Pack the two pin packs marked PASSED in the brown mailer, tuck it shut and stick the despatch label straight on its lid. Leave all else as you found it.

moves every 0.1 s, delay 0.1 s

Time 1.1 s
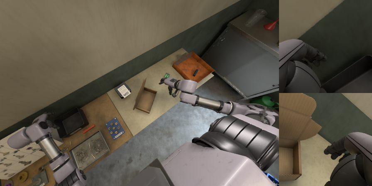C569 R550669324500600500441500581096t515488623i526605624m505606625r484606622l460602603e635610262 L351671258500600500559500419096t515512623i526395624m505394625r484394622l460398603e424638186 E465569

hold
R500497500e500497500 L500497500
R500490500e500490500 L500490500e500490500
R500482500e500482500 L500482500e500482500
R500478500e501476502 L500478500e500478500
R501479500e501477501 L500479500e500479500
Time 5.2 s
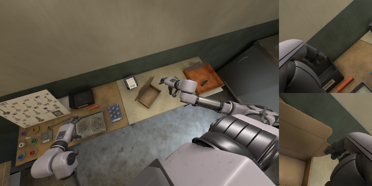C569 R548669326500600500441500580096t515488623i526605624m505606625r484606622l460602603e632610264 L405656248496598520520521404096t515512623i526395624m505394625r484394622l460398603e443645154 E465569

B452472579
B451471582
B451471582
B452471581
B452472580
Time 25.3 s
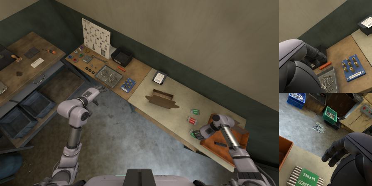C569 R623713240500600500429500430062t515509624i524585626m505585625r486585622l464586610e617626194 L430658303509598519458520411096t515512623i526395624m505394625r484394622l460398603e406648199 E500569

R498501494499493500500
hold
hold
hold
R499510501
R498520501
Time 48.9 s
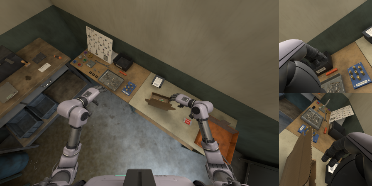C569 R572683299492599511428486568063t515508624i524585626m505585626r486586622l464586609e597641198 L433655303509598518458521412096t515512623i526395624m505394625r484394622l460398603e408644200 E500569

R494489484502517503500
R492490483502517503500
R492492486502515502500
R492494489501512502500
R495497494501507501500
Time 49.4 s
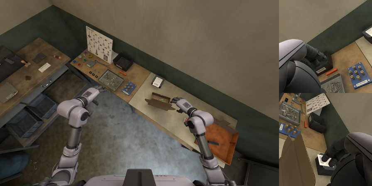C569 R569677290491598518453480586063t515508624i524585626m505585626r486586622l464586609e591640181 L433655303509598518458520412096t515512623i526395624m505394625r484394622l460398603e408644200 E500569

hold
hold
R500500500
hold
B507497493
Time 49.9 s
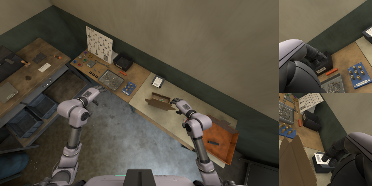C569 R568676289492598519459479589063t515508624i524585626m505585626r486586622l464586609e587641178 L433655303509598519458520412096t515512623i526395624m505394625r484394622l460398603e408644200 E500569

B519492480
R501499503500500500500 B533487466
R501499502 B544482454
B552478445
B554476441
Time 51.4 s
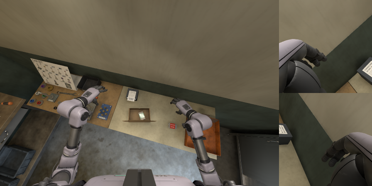C569 R569671291491598519458479589063t515508624i524585626m505585626r486586622l464586609e589636181 L433650305508598519459520411096t515512623i526395624m505394625r484394622l460398603e409639202 E500569

hold
Lm500501500
Lm500515500r501508501l500501501
Lm500547485r503538496l504520506
Li500501500m500554465r505562470l511551497
Lm500539454r504551450l512560470
Lm500516466r501524456l507538452
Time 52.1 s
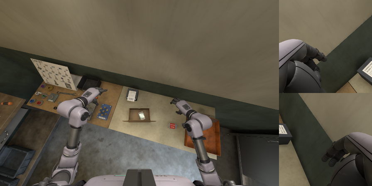C569 R569671291491598519459479589063t515508624i524585626m505585626r486586622l464586609e589636181 L433650305509598519459520411075t515512623i526396625m505448599r489449603l469439606e409639202 E500569

Lr500504475l502512465
Lr500500492l500500486
Lr500500496l500500496
Ri500501500m500499500 Ll500499497
Rt500496501i501506501m500488496r501493499l500498501
Rt500488500i501513500m500470481r502472489l504482500
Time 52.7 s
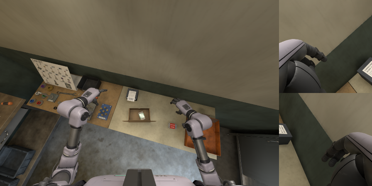C569 R569671291491598519459479589063t515508624i524586626m505585626r486586622l464586609e589636181 L433650305509598519459520411071t515512623i526396624m505457575r489460567l473463561e409639202 E500569

Rt500483499i502515499m500465463r503457465l508459486
Rt500485498i501512498m500475461r502466451l509456461
Rm500489474r500486460l505474455
hold
Rm500499493r500500494l499502488
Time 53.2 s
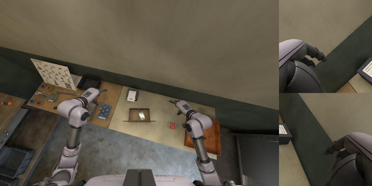C569 R569671291491598519459479589071t515489623i526604625m505545581r489540573l474536573e589636181 L433650305509598519459520411071t515512623i526396624m505457575r489460566l473462560e409639202 E500569

Rr500500498l500501495
R498501499t500503501i499493501 L502503497t500497501i499508501
R494504496501499501500t500507501i499489501 L506508493501501499500t500493501i499511501
R490507492502498502500t500509501i499488501 L511514488503503498500t500491501i499512501
R486509490503497502500t500510500i499490500 L515518484504503498500t500490500i499510500
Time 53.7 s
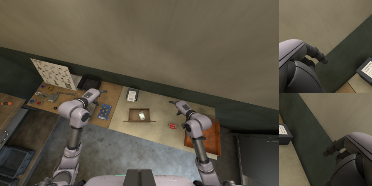C569 R568672291491598519458479588064t515491624i525597626m505544574r489540566l473537560e587637180 L435651304509598519458521412064t515509624i525403626m505457575r489460566l473462560e411639200 E500569

R484510489504496502500t500510500i499490500 L517521482504503498500t500490500i499510500
R482512488504496502500t500510500i499490500 L518523481504504497500t500490500i499510500
R481512488504496503500t500511500i499489500 L518523481504504497500t500489500i499510500
R480512487504496503500t500511500i499490500 L518523481504504497500t500489500
R482512487504496503500t500511500i500495500 L519523480504504497500t500489500i500505500
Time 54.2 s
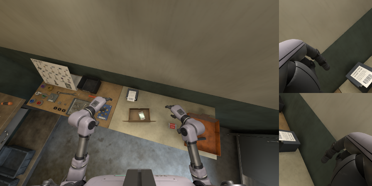C569 R558677285485596525454471584039t515508624i523580626m505544574r489540566l473537560e577637173 L443662295515596526454529417039t515492624i523420626m505457575r489460566l473462560e422641185 E500569

R481512487504496503500t500501500i500497499 L518522480504504497500t500499500i500504500m500500499
R481512488504496503500t501511499i499486497m500500498r500500498l500501498 L518523481504504497500t501489499i499515497m500500497r500499498l500500498
R481513488504496503500t500499500i500499500m500500499r500499500l500501500 L518523481503504497500t500501500i500502500m500500499r500499500l500500499
R481512488504496503500t499501500m500500501r500500501 L518523481503504497500t499499500m500500501
R481512487504496503500t499499500m500500501r500500501l500500501 L518522481504504498500t499501500r500500501l500500501
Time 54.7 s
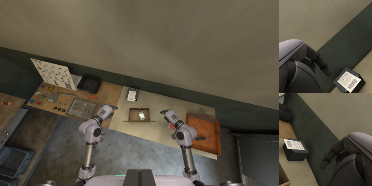C569 R548684279479593531449462577021t516520624i522567624m505544573r489540565l473538559e567636167 L454675285522593531449538422021t516480624i522433624m505457573r489460565l473462559e434638172 E500569

R481512487504496503500t500502500 L518523480504504498500
R481512487504496503500 L519523480504504497500i500499500
R482512488504496503500 L517522481504504497500t500499500
R483511490504496503500 L517522482504504497500
R486509491503496503500 L515519484503504497500
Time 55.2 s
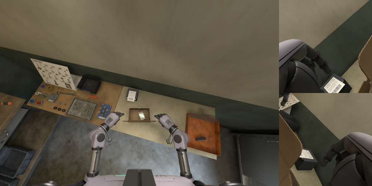C569 R538690272472589536446454570024t515519624i523573625m505544574r489540566l473538560e561634162 L464687275528589536446546429025t515481624i523427626m505457574r489460566l473462560e441635164 E500569

R489507493502497502500 L512515488502503498500
R493504495 L508509492502502498500
R497502498 L504504496
hold
hold
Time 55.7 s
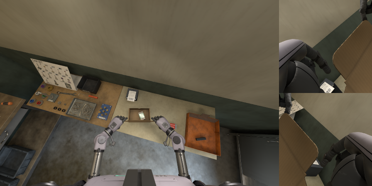C569 R532693269468587538445450567024t515519624i523573625m505544574r489540566l473538560e558633161 L469693269532586539445550434024t515481624i523427626m505457574r489460566l473462560e442633162 E500569

hold
R500509500 L500509500
R500519500 L500520500
R500527500 L499527500
R500529500501499500500 L499529500500501501500
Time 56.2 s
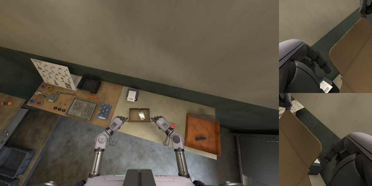C569 R532697269468587538444450567024t515519624i523573625m505544574r489540566l473538560e559634163 L469697269533586539445551434024t515481624i523426626m505457574r489460566l473462560e441634163 E500569

R499522501501493500500 L500522502500507501500
R499514502500487500500 L501514503499513500500
R499505504499483500500 L501505504499516500500
R499502504499482500500 L501502503500518500500
R500500504500481500500 L501500504500519500500
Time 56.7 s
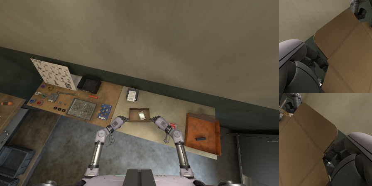C569 R532707270462587533434450556024t515519624i523573625m505544574r489540566l473538560e566638172 L470707270538587533434550443024t515481624i523427626m505457574r489460566l473462560e435638172 E500569

R499500505500481500500 L500500505500520500500
R500499506500481500500 L500499506500519499500
R499500506499481501500 L500499506499519499500
R499500506499480501500t499500500 L501499507499519500500
R498499506500481500500 L502500507500519500500
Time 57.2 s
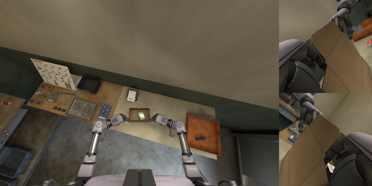C569 R531707271453587518419450531025t516519624i523573625m505544574r489540566l473538560e571643186 L470707271547586518419550469025t516481624i523426626m505457574r489460566l473462560e430643186 E500569

R498500506500481500500 L503500506500520500500
R497500507500481500500t498501500 L504499506500520500500t498499500
R496500508500480500500t497501500 L504499508500520500500
R495500508500481500500t497501500i500501500 L506500508500519500500t497498500
R490500511500484500500 L511500511500516500500i500499500
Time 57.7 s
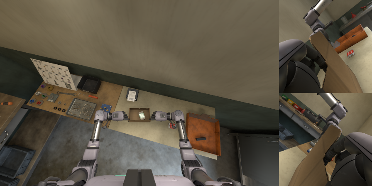C569 R530707274450586501414450501025t516519624i523573625m505544574r489540566l473538560e570646203 L472707274550586501414550499025t516482624i523427626m505457574r489460566l473462560e432646204 E500569

R484500514500489500500 L516499513500511500500
R480499512500496500500 L519499512500504500500i500499500
R480499508500502500500t498503499 L520500509500498500500t499496500
R483500505500505500500t499505499 L518500505500496500500t499495500
R487500503500504500500 L514499503500496500500t500494500
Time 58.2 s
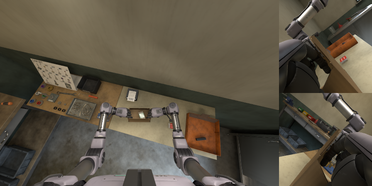C569 R522707279450586493414450489028t514516625i523574625m505544574r489540566l473538560e561647215 L479707279550586493414550512027t514484625i523426626m505457574r489460566l473462560e440647216 E500569

R493500502t500506500 L508500501500497500500
R496499501500501500500t500506500 Lt500494499
Rt500506500
Lt501495499
Lt501495499
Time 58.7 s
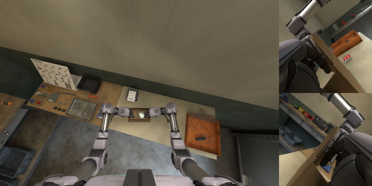C569 R519707280450587495414450492025t514519625i523574625m505544574r489540566l473538560e559647214 L482707280550587495414550508025t514481625i523426626m505457574r489460566l473462560e443647214 E500569

hold
Rt500504499
hold
hold
R508494500500499500500t501501500i500497500 L493493501500502500500t500499500i500503500
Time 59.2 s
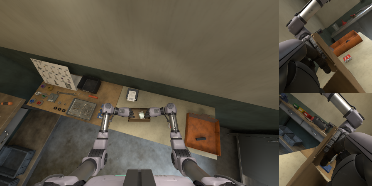C569 R519707280450587495414450492024t514520624i523574625m505544574r489540566l473538560e559647214 L482707280550586495414550508023t515480624i523426626m505457574r489460566l473462560e443647214 E500569

R515487500500498500500t501500500i500496500 L485486502499503500500t500501500i499505500
R518477500496502500500i500496500 L481477502496499500500
R517471500491508499500i500496500 L482472501491493501500t501497500
R515471497488513499500t500508499i499494499m500500499r500500499l500500499 L485472498488488501500t501491499i500505499m500500498r500500498l500500499
R513476496488515500500t500510498i499493498m500500498r500500498l500500498 L487476497488485501500t501490498i500507498m500500497r500500497l500500498
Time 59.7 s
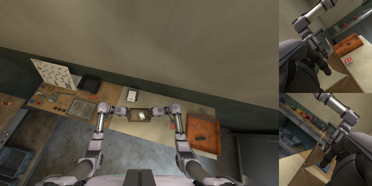C569 R526698280451587492413450499022t515520624i522569625m505544574r489540566l473538560e566647211 L476698280550586491413550503021t515480624i522431626m505457574r489460566l473462560e436646212 E500569

R511485493488516500500t500510498i499493498m500500497r500500497l500500498 L488484493488484501500t500490498i499508498m500500497r500500497l500500497
R511492491487516499500t499498501i500502501m500500501r500500501l500499501 L489492491487484501500t499502501i500498501m500500502r500500502l500500501
R511496490487516499500t500500501i500501501 L489496490487484501500t500499500i500501500m500500502r500500502
R510496490488515500500t501510498i499490497m500500499r500500499l500500499 L489497490488484501500t499504501i500495501m500500502r500500502
R510496489488516500500t500501500i500500501m500500501r500500501l500501500 L489497490488484501500t500502501
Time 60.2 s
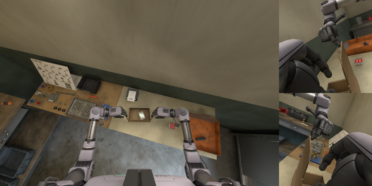C569 R532691276449585486417456534012t515527624i522565625m505544574r489540566l473537559e575644198 L469690277551585485416544468011t515472624i522436625m505457574r489460565l473462559e426645201 E500569

R510497489488516499500t500495501i501506502r500500501l500500501 L490497489488484501500
R506498487488516499500 L494498487489484501500
R502499485489516499500t500496501 L497499485489485501500
R499501483489515499500 L500500483488485501500
R497501483488515499500 L502501483488484501500
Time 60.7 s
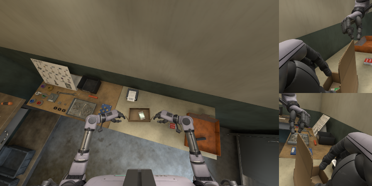C569 R536689269446582483431468565014t515526624i522567626m505544574r489540566l473537560e581640185 L465689270554582482430532437014t515474624i522433625m505457574r489460566l473462560e420641187 E500569

R496501483488515499500 L503501482488485501500
R496501483488516499500 L505501483488485501500
R491501487488516499500 L509501487488484502500
R486501493488515498500 L514501492488484502500
R481502498488515498500 L519502497488485501500
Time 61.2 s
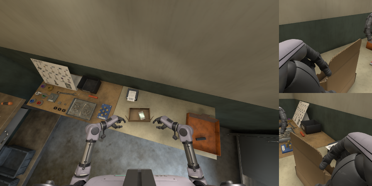C569 R533689260442579481453486587015t515525624i522567626m505544574r489540566l473537560e573637171 L468689261558579480451513414014t515474624i522433625m505457574r489460566l473462560e427637173 E500569

R478502502489515499500 L522502502489486501500
R481502511491511499500 L520501511492489501500
R485501521494507499500 L516501520494492501500
R490502530 L510502529
R494503532499501500500 L506503532499499501500
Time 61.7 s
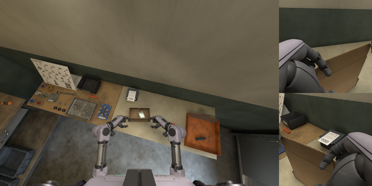C569 R523690264439577481474504597015t515525624i522567626m505544574r489540566l473537560e548639172 L478690265561576480473497404014t515474624i522433625m505457574r489460566l473462560e451639173 E500569

R498504533 L504504534i500500501
R500506533 L502506534i500499501
R500510529 L500510530
R500512524 L500512524
R501516517498500499500i500501500 L500515517497500500500
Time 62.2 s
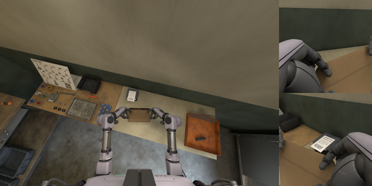C569 R522693281438576480475505597014t515525624i522566626m505544574r489540566l473537560e547644188 L480693282561577480473495404014t515474624i522434626m505457574r489460566l473462560e453645190 E500569

R501518513494500499500i500502500 L500518512494500500500i500498500
R500520507488500500500 L500519507488500501500
R500519501484500500500i500504500 L500519500484501501500
R500516493486496499500 L500517493486504501500
R499512488491492499500i500503501 L500513487491508501500
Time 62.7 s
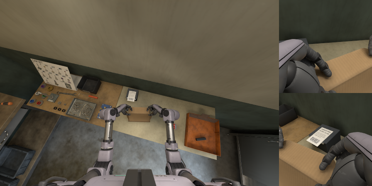C569 R522702287438572469475519595014t515525624i522566625m505544574r489540566l473537560e549646200 L480702288561572468473481406014t515474624i522434625m505457574r489460566l473462560e452647202 E500569

R498509484498491499500i500502501 L501510483498509501500i500498501
R498506483504492499500 L501507482504509501500i500499500
R499504483507493499500 L501505482506508501500
R500503488507494499500 L501504486506506501500
R500502493i500499500 L501502492i500501500
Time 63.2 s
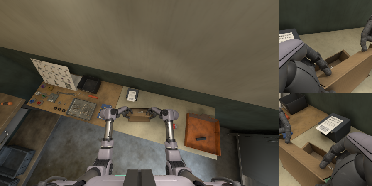C569 R521706280445573460462521590016t515525624i522569626m505544574r489540566l473537560e549646200 L480706280554573458460479411015t515474625i522431626m505457574r489460566l473462560e451647202 E500569

R500501497501499500500 L500501495501501500500
Ri500498500 L500501498i500502500
Ri500498500
R500499499500501500500t499499500i500500499 L500500499500499500500t500502500i500499500
R500497499502505501500t499498500i500501500 L499497499503496499500t500503500
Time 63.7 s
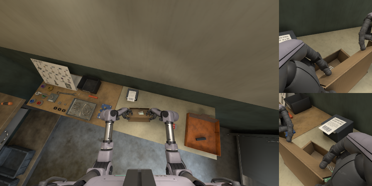C569 R522706278446575461460518590016t515525625i522568626m505544574r489540566l473537560e549646198 L480706279553574460458482411015t515474625i522432626m505457574r489460566l473462560e452646200 E500569

R500494499504510502500i500502500 L498493500505491498500i500498500
R501489498504514503500t500499499 L496487499503487496500
R502485497502516505500 L494482499501486494500
R505482496499514508500 L492482497498487492500
R508484495497511509500i500498499 L491487495496488491500
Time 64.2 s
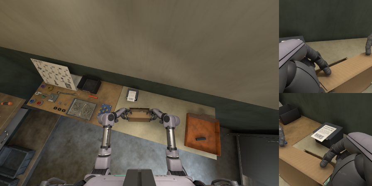C569 R522702278437573476477512597021t515522624i523572626m505544574r489540566l473537560e549645189 L478701279563573473473488405019t515477625i523430626m505457574r489460566l473462560e449645191 E500569

R510490495496513509500 L491493496495486491500
R509496495495516508500t500500501i500499500 L490497496495484493500
R509499494495517507500 L491500494495483494500
R509500494495518507500 L491501494495482493500
R509501494496517507500 L491501495495482493500
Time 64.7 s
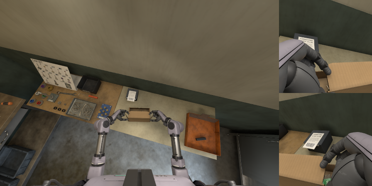C569 R526696276421560492504518598019t514522625i523570626m505544574r489540566l473537560e555641177 L474696277579560489500481402019t515477625i523430626m505457574r489460566l473462560e442642179 E500569

R509501495496517506500 L491501495495483494500
R509503494495518506500 L491504494495483494500
R508506493495518507500 L491508493495482494500
R508510492495518507500 L491511492495482494500
R508513492495517506500 L493513493495483494500
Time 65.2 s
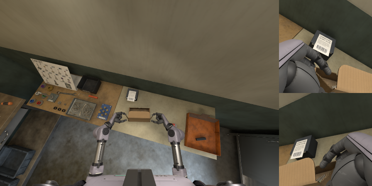C569 R530697274415551512529528592019t515522625i523570626m505544574r489540566l473537560e555638169 L469698275586551508526471408019t515477625i523430626m505457574r489460566l473462560e443639172 E500569

R505519493496514505500 L496520495496487495500
R501523497497511504500 L502525498498491497500
R495520504499507504500 L508520505500495496500
R490514509501504505500 L512512509501497494500
R487508512502502507500 L512506512501497492500
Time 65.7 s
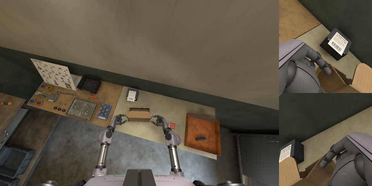C569 R532707272415544528546537581019t514522625i523570626m505544574r489540566l473537560e552637168 L469708274587543524541463417019t515477625i523430626m505457574r489460566l473462560e446639171 E500569

R487505512500503509500 L513503511499497490500
R491504513495503509500 L510503513494498492500
R494504515490502507500i500501500 L506504515488499496500i500501500
R497505517485501503500 L503505517483499499500
R499506517482500501500 L501507517481499500500
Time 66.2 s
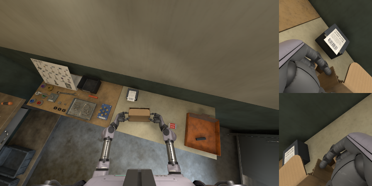C569 R526710279411533531544548576019t514522625i522569625m505544574r489540566l473537560e550640175 L474710281591533525539451422019t515477625i523430626m505457574r489460566l473462560e449642179 E500569

R499508517481500500500 L501508517481500501500
R500509516480500500500 L501509516481500501500
R500510515480500500500 L501510515480500501500
R500511514480499500500 L501512514480501501500t501498500
R500512513481499500500t501501499 L501512513481501501500
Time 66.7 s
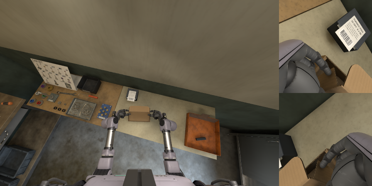C569 R526714287410540519543572554020t514522625i523571625m505544574r489540566l473537560e546644190 L475715289591540513540427444020t515479625i523430626m505457574r489460566l473462560e453645193 E500569

R501512512482500499500 L500512512482499502500
R502509509489504497500i500499500 L500508508490495504500t500497499
R502504506498508494500 L499504505501492507500
R501502501508507494500t501506499i500495499m500500499r500500499l500500499 L499502499510494506500
R501500500515504496500t501509499i500494499m500500497r500500497l500500497 L499500499516496503500
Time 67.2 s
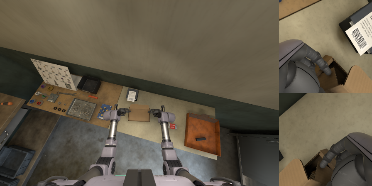C569 R527719292413546514548581534021t515521624i523570625m505544574r489540566l473537560e544646201 L475720294588547510547420463020t515478624i523430626m505457574r489460566l473462560e456646204 E500569

R501499500518502498500 L499499501519498501500t501497500
R501499500520501499500t500500501i500504501m500500501r500500501l500500501 L500499501519499500500
R501499502520501499500 L500499501519500499500t501500500
R501499502520500499500 L500498501520500499500t500501500
R499498501519500498500i500501500 L499498501519500501500
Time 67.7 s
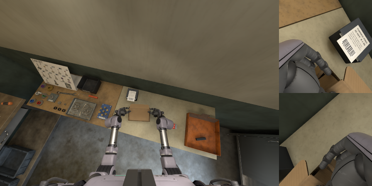C569 R527719293415542532553564556019t515522625i522569626m505544574r489540565l473537559e543644192 L474719295587542527550436441018t515476624i522430626m505457574r489460566l473462560e456645195 E500569

R500498500519500497500 L500498501519500502500
R500498500519499496500t501501499 L500498500518501503500
R500498501518498495500 L500498500518502504500
R500497500517498495500t500502499 L500497500517502505500
R500497500515498495500 L500497500516501504500
